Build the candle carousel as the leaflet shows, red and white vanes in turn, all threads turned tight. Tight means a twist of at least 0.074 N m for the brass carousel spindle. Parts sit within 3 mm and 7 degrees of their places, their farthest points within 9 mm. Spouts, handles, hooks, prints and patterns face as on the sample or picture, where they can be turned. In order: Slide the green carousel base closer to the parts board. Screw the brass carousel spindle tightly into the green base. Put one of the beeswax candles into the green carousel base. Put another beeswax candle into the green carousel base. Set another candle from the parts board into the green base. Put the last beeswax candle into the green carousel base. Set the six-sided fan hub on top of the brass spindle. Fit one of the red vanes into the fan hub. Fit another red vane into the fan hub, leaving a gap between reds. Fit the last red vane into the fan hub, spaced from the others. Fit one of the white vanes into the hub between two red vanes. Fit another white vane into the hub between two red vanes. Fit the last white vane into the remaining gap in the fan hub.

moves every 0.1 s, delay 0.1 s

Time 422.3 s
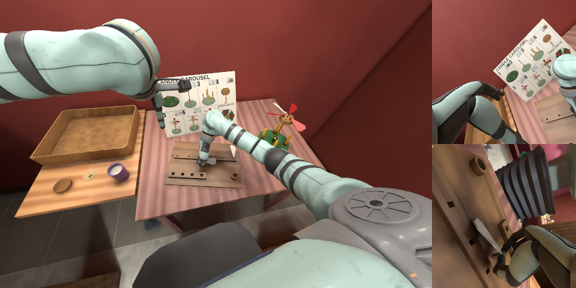C553 R487642334460592504499504400000t515531590i516545592m505537554e557600310 L465568327500600500535500406081t513510603i518411604m503410605e405525274

R514476503500511499500
R519476505499515499500
R522478506499517499500
R523480506499517499500
R523481506499517499500
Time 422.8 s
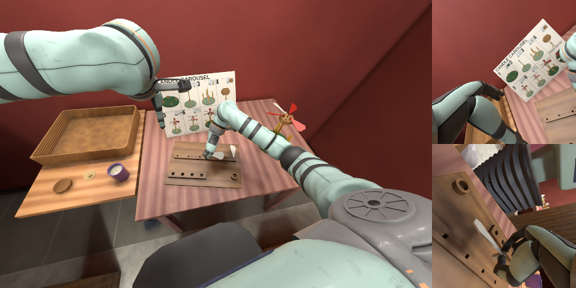C553 R497631338465592514471504404000t514531590i516545592m505538553e572597310 L464568327500600500535500406081t513510603i518411604m503410605e404525274

R523482506499518499500
R523483506498518499500e523497493
R524483507498517499500e522496493
R525483507498517499500e522494493
R524484507499518499500
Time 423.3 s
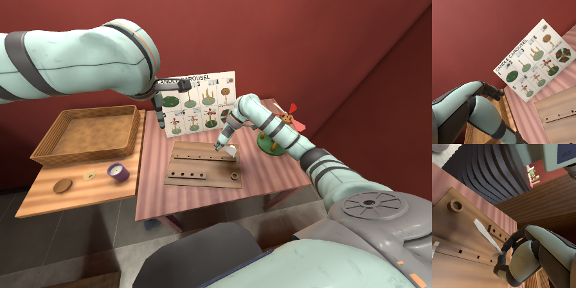C553 R511622343473594522441502419000t514531590i516545592m505538553e586595306 L464568327500600500535500406081t513510603i518411604m503410605e404526274

R524485507499518499500
R525485507498517499500
R525485507498517499500t502505497
R525485507499518499500
R525485508499518500500
